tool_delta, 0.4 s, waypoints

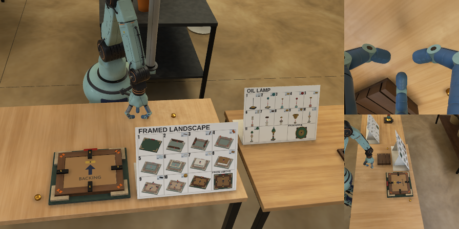R -75 1173 1273, -1 100 -1, 81 1 58, 35, tips 0 -26 133, 22 13 133, -23 13 133. Base. Camera 1221, 5 67 74, 100 -8 0

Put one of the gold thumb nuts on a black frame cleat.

R514559518499500493499t500500500i500500500m500500500 B500500500
